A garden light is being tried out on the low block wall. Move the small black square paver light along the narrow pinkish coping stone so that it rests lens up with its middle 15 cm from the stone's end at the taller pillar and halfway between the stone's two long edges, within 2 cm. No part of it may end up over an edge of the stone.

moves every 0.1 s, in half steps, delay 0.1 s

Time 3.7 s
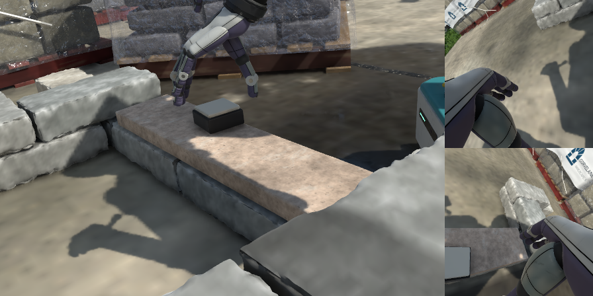C526 R492550552500600500401500514093t515490622i521603619m504605623r487605619l472601598e582492598 L491564428500600500599500486093t515510622i521397619m504395623r487394619l472399598e589513388

hold
R500506500 L502506500
R502524500e492510507 L502522500e502520504
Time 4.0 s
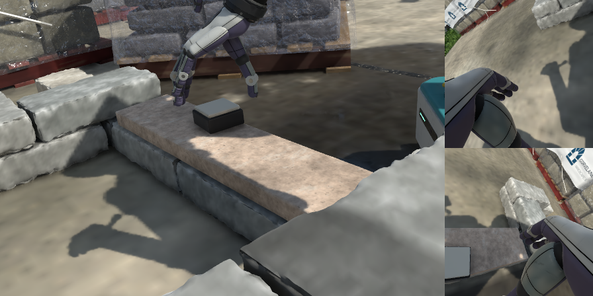C526 R492550552500600500401500514093t515490622i521603619m504605623r487605619l472601598e582492598 L491565428500600500599500486093t515510622i521397619m504395623r487394619l472399598e589513388

R504542500500500498500e487524513 L504540500500500498500e502540506
R502550500e487534513 L502550500e502548506
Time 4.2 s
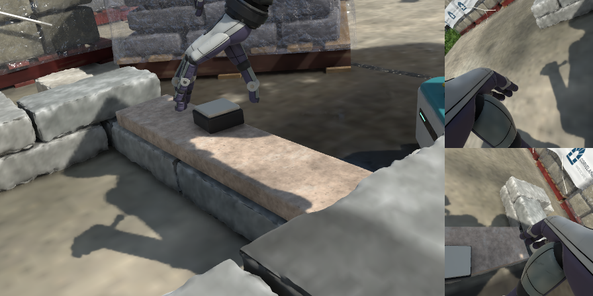C526 R492554552500600500401500514093t515490622i521603619m504605623r487605619l472601598e582493599 L492568428501600500599499486093t515510622i521397619m504395623r487394619l472399598e590514389

R500544500e489536511 L500544500e502546506
R498536500e491536511 L498538500e502544504
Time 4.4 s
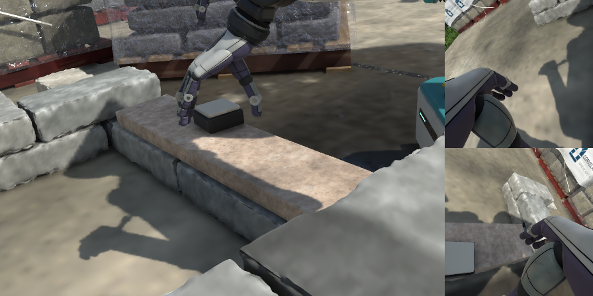C526 R492560552501600500401501514093t515490622i521603619m504605623r487605619l472601598e580497600 L492574428501600500599499486093t515510622i521397619m504395623r487394619l472399598e590520390

R498524500e491532513 L498526500e500540500
R498506500500500502500e495514508 L496506500500500502500e500522502
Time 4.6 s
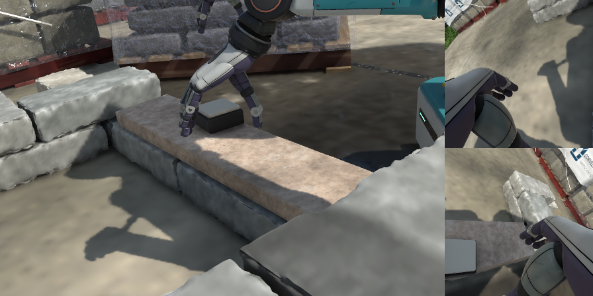C526 R492564552501600500401501514093t515490622i521603619m504605623r487605619l472601598e579501601 L492578428501600500599499486093t515510622i521397619m504395623r487394619l472399598e590525390

R498496500
hold
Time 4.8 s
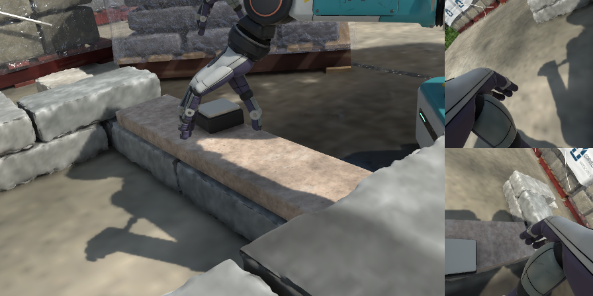C526 R492563552500600500401500514093t515490622i521603619m504605623r487605619l472601598e578503602 L491578428500600500599500486093t515510622i521397619m504395623r487394619l472399598e590528390

hold
R502502500
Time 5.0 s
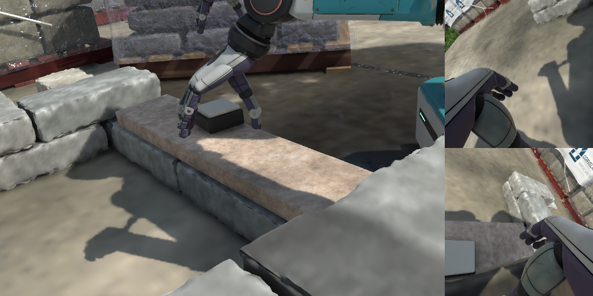C526 R491563552500600500401500514093t515490622i521603619m504605623r487605619l472601598e578502602 L491578428500600500599500486093t515510622i521397619m504395623r487394619l472399598e590527390

hold
Lt500503499i500496498m500498499
Lt500511497i500486493m500491495r500495498l500498499
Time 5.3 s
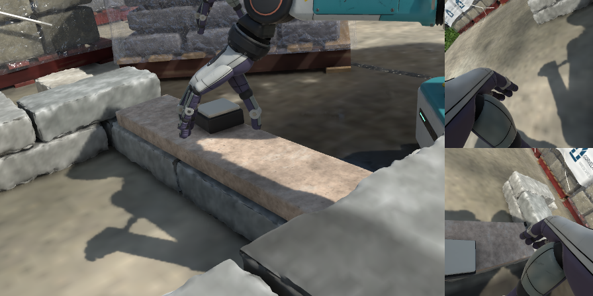C526 R492564552500600500401500514093t515490622i521603619m504605623r487605619l472601598e578503602 L491578428500600500599500486093t515510622i521397619m504395623r487394619l472399598e590527390

Lt498520491i500480487m500484490r500488494l499492494
Lt501523486i500479484m500478485r500476484l498484487
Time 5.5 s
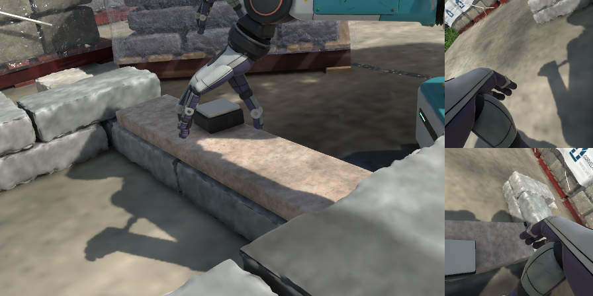C526 R492564552500600500401500514093t515490622i521603619m504605623r487605619l472601598e578503602 L491578428500600500599500486093t515516621i521388616m504390620r487392619l472398598e590527390

Lt501518486i500485486m500481485r500480484l498483484
Lt500509491i500492491m500488489l497485484
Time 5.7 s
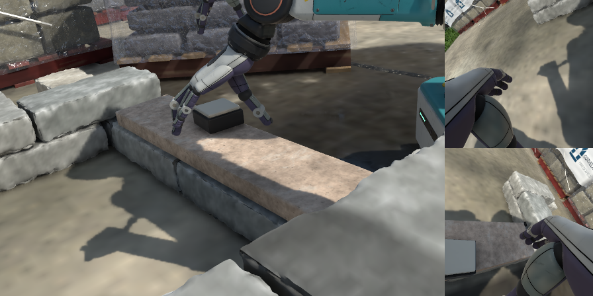C526 R492564552500600500401500514093t515490622i521603619m504605623r487605619l472601598e578503602 L491578428500600500599500486093t515531612i521375606m504376611r487378610l470388590e590527390

Lt500503495r500496495
Li500499498r500497496
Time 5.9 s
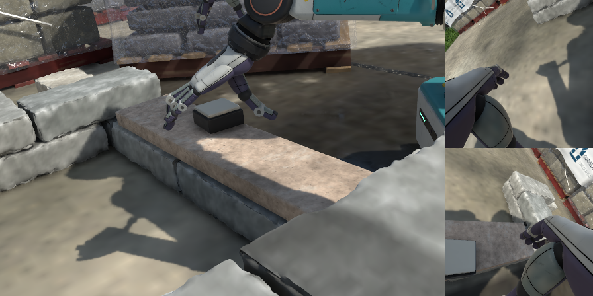C526 R492564552500600500401500514093t515490622i521603619m504605623r487605619l472601598e578503602 L491578428500600500599500486093t515537607i521370600m504369604r487370602l469379580e590527390

L500498502l500498497
L499500512500502500500r500498498l500499499
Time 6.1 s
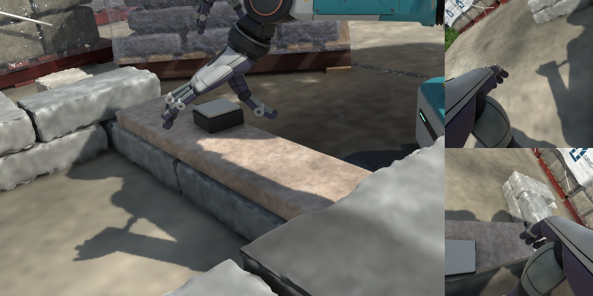C526 R492564552500600500401500514093t515490622i521603619m504605623r487605619l472601598e578503602 L491578428500600500599500486093t515537605i521370599m504368603r487369601l468377577e590527390

L496502528500504500500
L494506555500510500500
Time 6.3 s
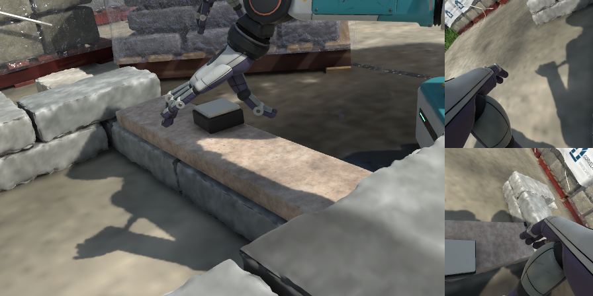C526 R492564552500600500401500514093t515490622i521603619m504605623r487605619l472601598e578503602 L491579430500600500599500485093t515537605i521370599m504368603r487368599l468376576e590528391

L492508577500516500500
L491510593500522500500
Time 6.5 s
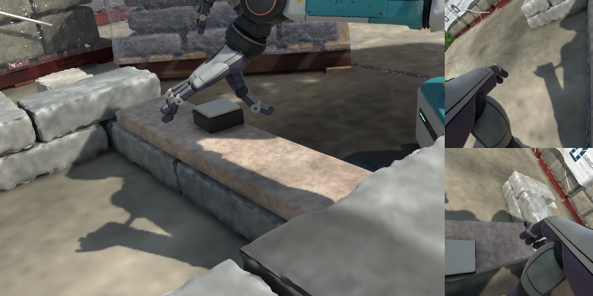C526 R492564552500600500401500514093t515490622i521603619m504605623r487605619l472601598e578503602 L490579437500600500598500480093t515537605i521370599m504368603r487368599l468376577e588529393

L490512601500526500500
L490510603500530502500
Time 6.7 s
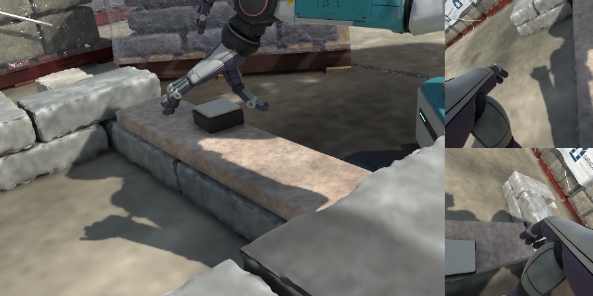C526 R492564552500600500401500514093t515490622i521603619m504605623r487605619l472601598e578503602 L489581448501600500596499471093t515537605i521370599m504368603r487368599l468376577e584532398

L490510603500532502500
L490512603502534500500
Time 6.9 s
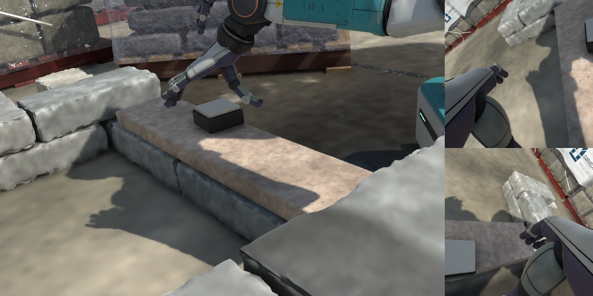C526 R492564552500600500401500514093t515490622i521603619m504605623r487605619l472601598e578503602 L487582459500600499592500460093t515537605i521370599m504368603r487368599l468376577e579534402

L490512603502536500500
L490512601500534500500
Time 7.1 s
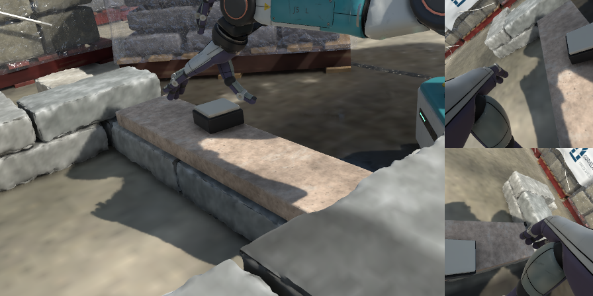C526 R492564552500600500401500514093t515490622i521603619m504605623r487605619l472601598e578503602 L486584471500600500585500448093t515537605i521370599m504368603r487368599l468376577e573535407

L488514601500534500500
L488516603502534500500
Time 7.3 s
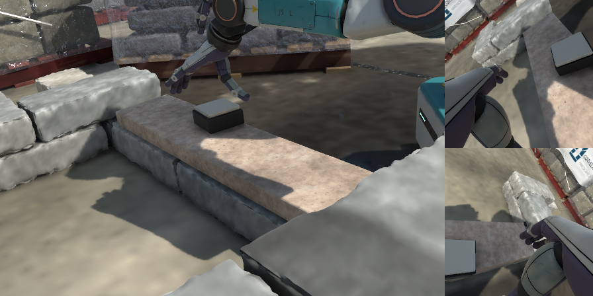C526 R492564552500600500401500514093t515490622i521603619m504605623r487605619l472601598e578503602 L485585483500600499578499437093t515537605i521370599m504368603r487368599l468376577e567535412

L490516603502534500500
L490518603502530500500
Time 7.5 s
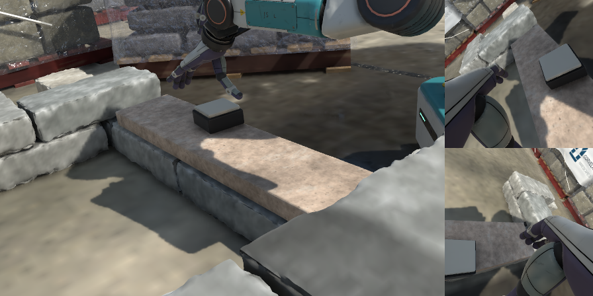C526 R492564552500600500401500514093t515490622i521603619m504605623r487605619l472601598e578503602 L483587494500600500568499427093t515537605i521370599m504368603r487368599l468376577e560535418

L490520601500528502500
L490522599500524502500
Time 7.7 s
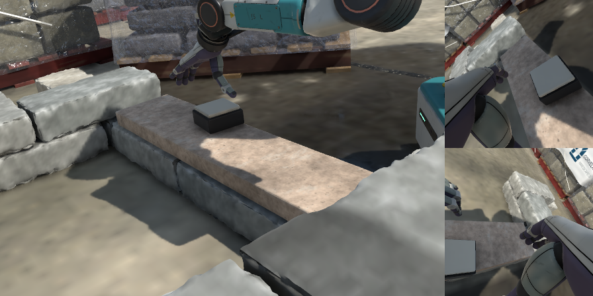C526 R492564552500600500401500514093t515490622i521603619m504605623r487605619l472601598e578503602 L482590506500600500560500420093t515537605i521370599m504368603r487368599l468376577e554534425

L489524595502520500500
L492526581502512500500
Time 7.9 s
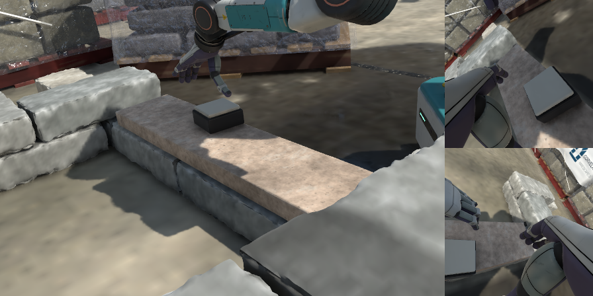C526 R492564552500600500401500514093t515490622i521603619m504605623r487605619l472601598e578503602 L481592517500600499552500415093t515537605i521370599m504368603r487368599l468376577e548533434

L495524563
L495520542
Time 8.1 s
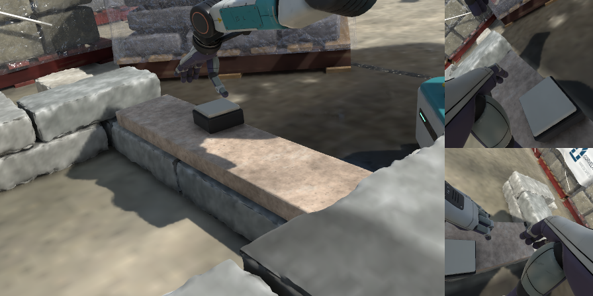C526 R492564552500600500401500514093t515490622i521603619m504605623r487605619l472601598e578503602 L480595525500600500549500413093t515537605i521370599m504368603r487368599l468376577e544531443

L498514526
L499506512
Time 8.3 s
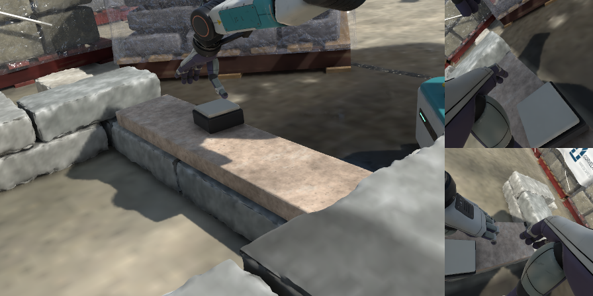C526 R492564552500600500401500514093t515490622i521603619m504605623r487605619l472601598e578503602 L480598529500600500549500413093t515537605i521370599m504368603r487368599l468376577e543529448

L500500504500502500500
hold
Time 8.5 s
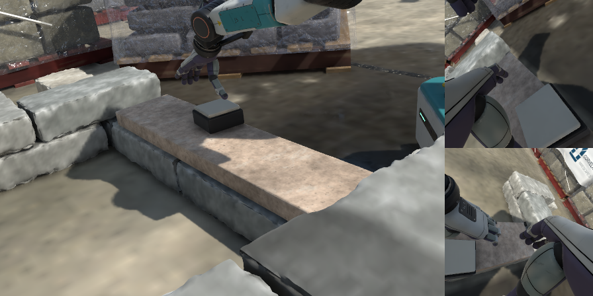C526 R492564552500600500401500514093t515490622i521603619m504605623r487605619l472601598e578503602 L479598530500600500549500413093t515537605i521370599m504368603r487368599l468376577e543529450

hold
L508510505t500499501i500501502m500501502r500501501l501501502e498502498
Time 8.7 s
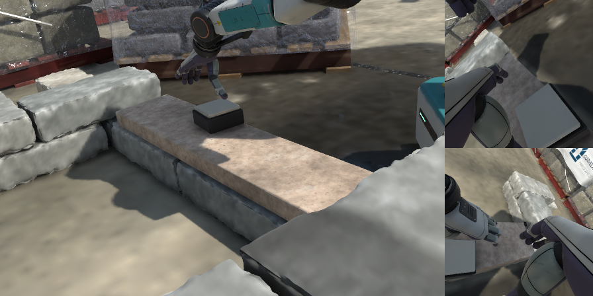C526 R492564552500600500401500514093t515490622i521603619m504605623r487605619l472601598e578503602 L479598530500600500548500412093t515537605i521370599m504368603r487368599l468376577e542529450

L517522509t500495503i500505505m500505505r500505505l501504505e496500498
L519538511t500491505i500508507m500508507r500508507l502506508e496496506
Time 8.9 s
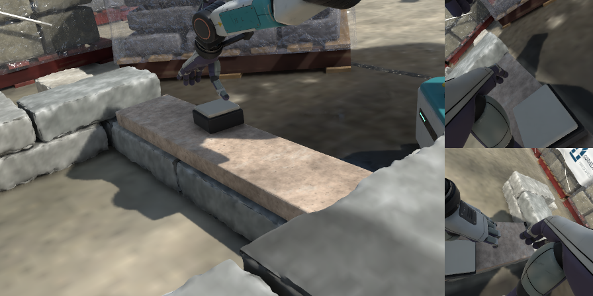C526 R492564552500600500401500514093t515490622i521603619m504605623r487605619l472601598e578503602 L481600531500600500548500412093t515537605i521370600m504369604r487368600l468377577e542529450

L519546511t500491509i500510509m500511509r500511509l503508510e493492515
L515546509t500493507i500505504m500506504r500505505l502507508e489488517
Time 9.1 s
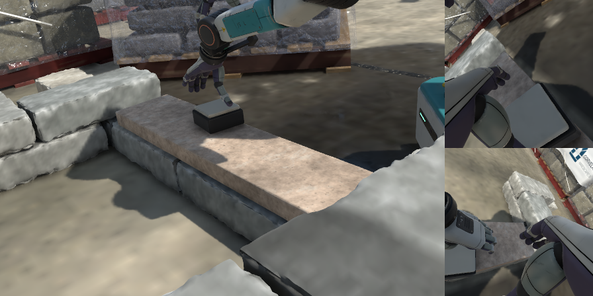C526 R492564552500600500401500514093t515490622i521603619m504605623r487605619l472601598e578503602 L483605532500600500548500412093t515531609i521375604m504374609r487373605l469380583e542528451

L506538504i500505504m500505504r500505504l501503503e485486517
L502526500t500495503i500502501m500501500r500504503l501502502e489488513
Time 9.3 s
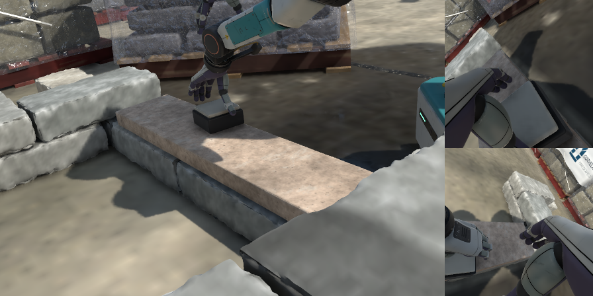C526 R492564552500600500401500514093t515490622i521603619m504605623r487605619l472601598e578503602 L484610533500600500548500412093t515527614i521379608m504379612r487378609l471385588e540527453

L500516500t500489504i500506503m500503501e493492509
L500506500t500501500i500502502m500502502e496496504
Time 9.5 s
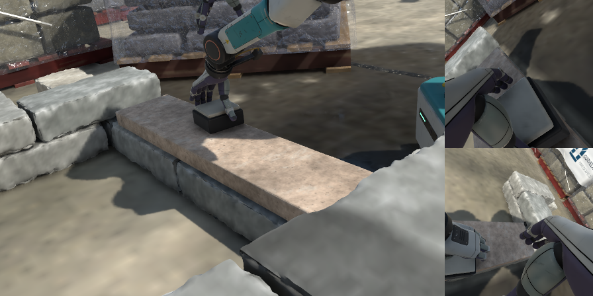C526 R492564552500600500401500514093t515490622i521603619m504605623r487605619l472601598e578503602 L484612533500600500548500412093t515524616i521381609m504380613r487380610l471386588e539526455

Lt500498501i500501500m500500501e498498500
Lt500499500i500501500m500501500r500503502l500503503
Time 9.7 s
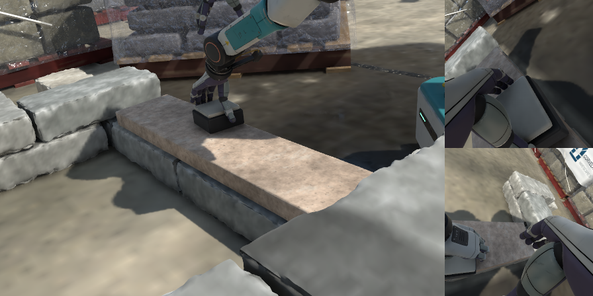C526 R492564552500600500401500514093t515490622i521603619m504605623r487605619l472601598e578503602 L484613533500600500548500412093t515521617i521384611m504381614r487382611l472386589e538525455

Lt500494503i500503502m500502501r500499500l500501500
L500500500t500504497i500499500r500501501l500502502
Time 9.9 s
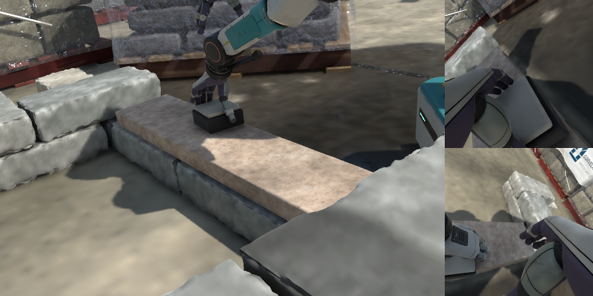C526 R492564552500600500401500514093t515490622i521603619m504605623r487605619l472601598e578503602 L484613533500600500548500412093t515520618i521384610m504381614r487383612l472388590e538525455

Lt500502498i500502502m500504504r500503502l500504503
Lt500499500i500505504m500507506r500508505l500507506
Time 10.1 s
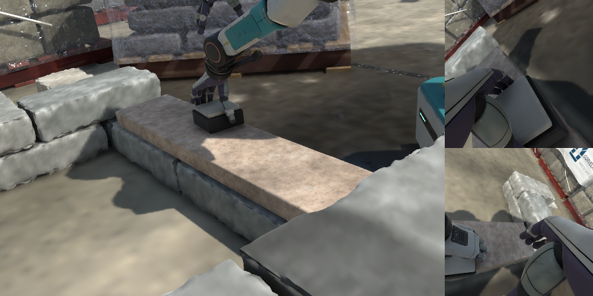C526 R492564552500600500401500514093t515490622i521603619m504605623r487605619l472601598e578503602 L484613533500600500548500412093t515520617i521384611m504383615r487382612l472388591e538525455

Lt500492503i500509506m500510506r500510506l500509507
Lt500490506i500511507m500511506r500511505l500509506
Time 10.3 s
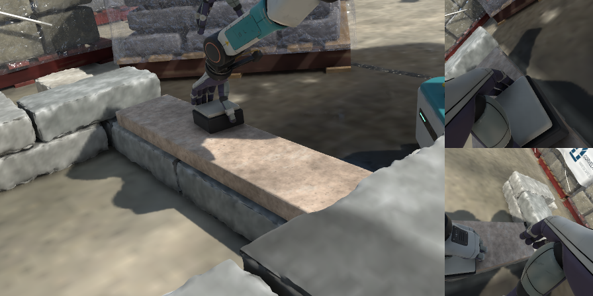C526 R492564552500600500401500514093t515490622i521603619m504605623r487605619l472601598e578503602 L484613533500600500548500412093t515520617i521387613m504387619r487387615l471393594e538525456

Lt500491504i500511505m500511503r500511503l500509505
Li500503502m500511502r500499500l501508504
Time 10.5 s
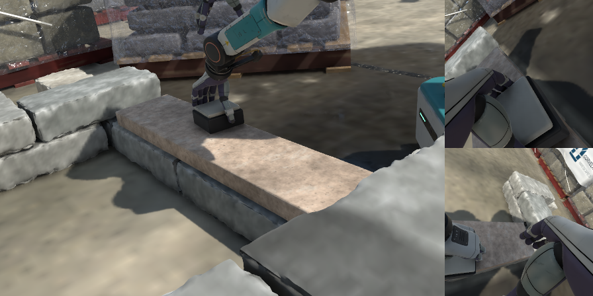C526 R492564552500600500401500514093t515490622i521603619m504605623r487605619l472601598e578503602 L484613533500600500548500412093t515514621i521393617m504394622r487393618l471398598e538525456

Lt500496500i500498498m500506500
Lt500502498i500500499m500501500r500502501l500501501
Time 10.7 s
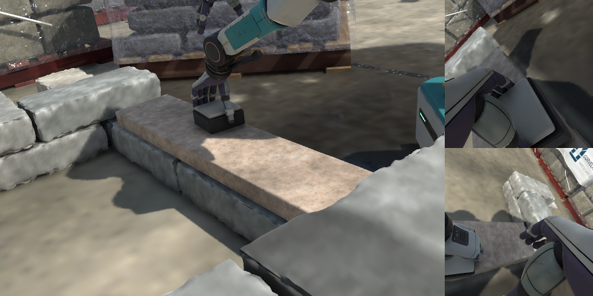C526 R492564552500600500401500514093t515490622i521603619m504605623r487605619l472601598e578503602 L484613533500600500548500412093t515512621i521395618m504399623r487394619l472403601e538525456

Lt500483503i500510503m500503501r500502501l500493496
Lt500467502i500517504m500508501r500505502l500494497
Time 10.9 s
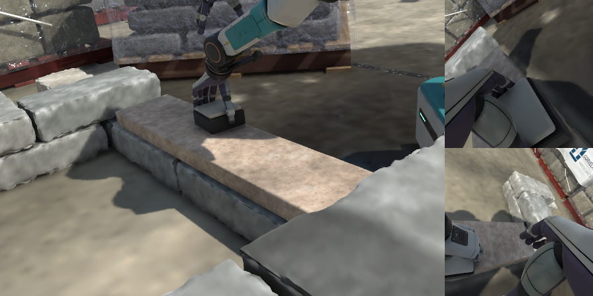C526 R492564552500600500401500514093t515490622i521603619m504605623r487605619l472601598e578503602 L484613533500600500548500412093t515513620i521394618m504399623r487394619l472403601e538525455

Lt501458501i500519504m500511501r500506502l500501500
Lm500512501r500507502l500501501
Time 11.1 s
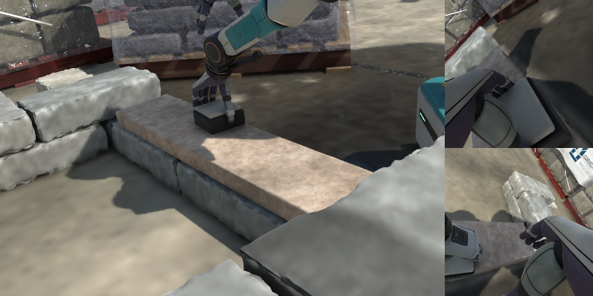C526 R492564552500600500401500514093t515490622i521603619m504605623r487605619l472601598e578503602 L484613533500600500548500412093t515509622i521396619m504399623r487395619l472398598e538525455

Li499519504m500513500
Lm500514501l500497498
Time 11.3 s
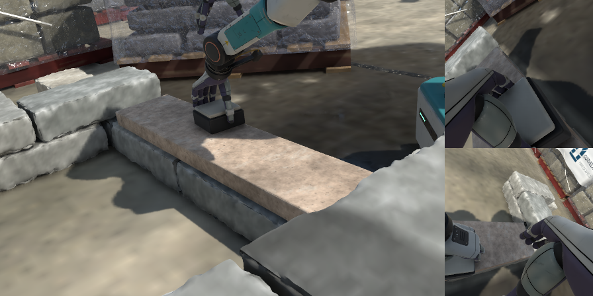C526 R492564552500600500401500514093t515490622i521603619m504605623r487605619l472601598e578503602 L484613533500600500548500412093t516508622i521396619m504399623r487396620l472401600e538525456

Lt500461499l500499500
Li500520504l500501501
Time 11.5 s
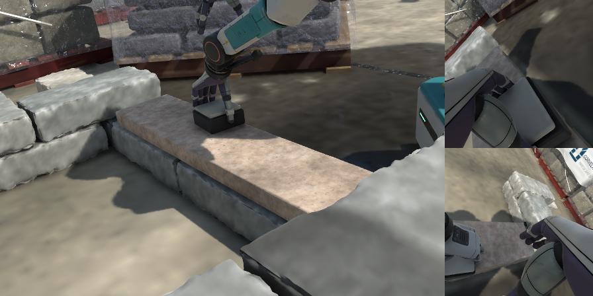C526 R492564552500600500401500514093t515490622i521603619m504605623r487605619l472601598e578503602 L484613533500600499548499412093t516508622i521396618m504399623r487396620l472399599e538525456

hold
L500492500
L500482498502500502500t498462499r501507502l500502501e496504476
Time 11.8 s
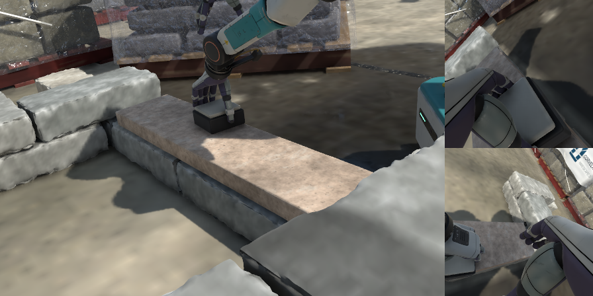C526 R492564552500600500401500514093t515490622i521603619m504605623r487605619l472601598e578503602 L484613533500600499548499412093t516508622i521396618m503399623r487396619l472400599e538525456

L502464498e491502463
L504454496e491502457
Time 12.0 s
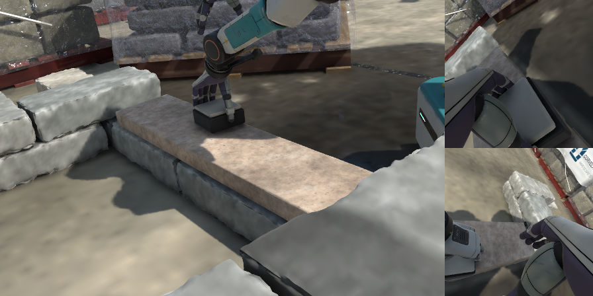C526 R492564552500600500401500514093t515490622i521603619m504605623r487605619l472601598e578503602 L484611533500600500548500412093t516508623i521396618m503399623r487396619l472401600e538525454

L506458494l500498499
L505470492
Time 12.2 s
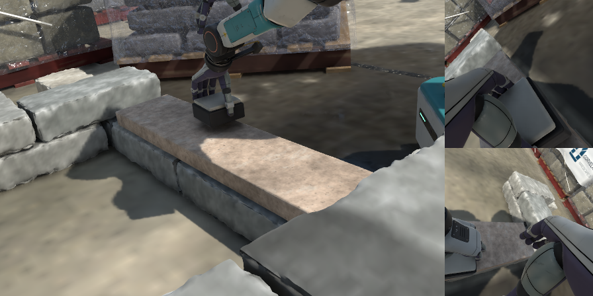C526 R492564552500600500401500514093t515490622i521603619m504605623r487605619l472601598e578503602 L485606532499600500548500412093t516508623i521396618m503399623r487396620l472402600e537526449

hold
Lt497462499m501514500l500501500
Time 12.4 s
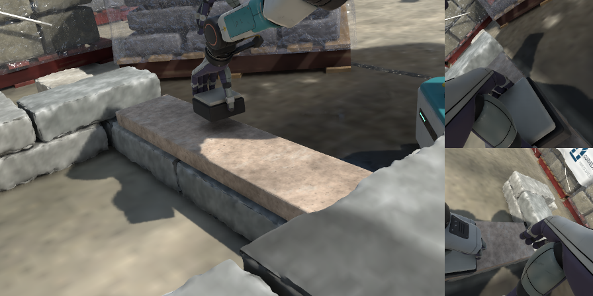C526 R492564552500600500401500514093t515490622i521603619m504605623r487605619l472601598e578503602 L485603531500600500548500412093t516508623i521396618m503399623r487396620l472400599e537526445

L500496500
Lt496462499l500499500
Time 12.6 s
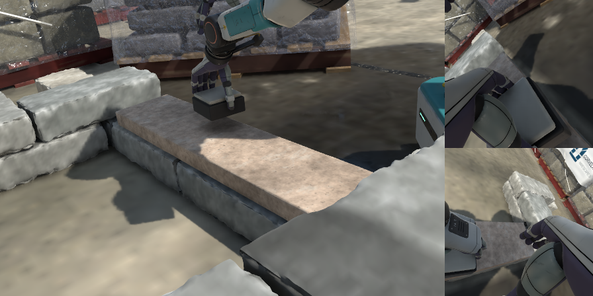C526 R492564552500600500401500514093t515490622i521603619m504605623r487605619l472601598e578503602 L485603531500600500548500412093t516508623i521396618m504399623r487396620l472400599e537526445

Lt497462499l500496498
L502498498
